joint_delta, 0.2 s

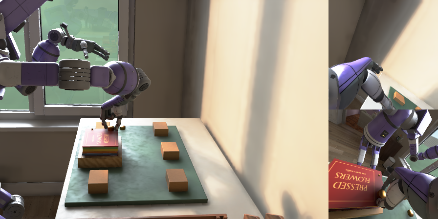R joints 127 33 -109 73 -44 88 70, 500 -136 105, 0 1 -100, -79 61 1, 16, tips 15 25 124, 16 69 125, 7 43 71, -10 41 63. L joints 49 45 23 127 68 -79 73, 504 267 309, 40 -80 -45, -90 -44 0, 96, tips 15 12 123, 21 -106 124, 4 -106 125, -13 -107 122. Torso joints 376. Base. Camera 262 -1482 625, 30 90 -31, 95 -30 5

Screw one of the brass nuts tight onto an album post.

R493419502440437634301499t500500500i500500500m500500501r500499501 L499500501500501500499500 B500500500
